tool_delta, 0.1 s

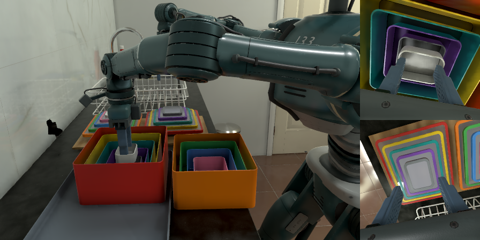R -45 200 1026, -1 100 0, -100 -1 -2, 58. L -150 315 700, 0 100 0, -1 0 100, 47. Base. Camera 415, -1 33 94, 100 3 0

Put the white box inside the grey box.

R500500500 L500501528500500500503
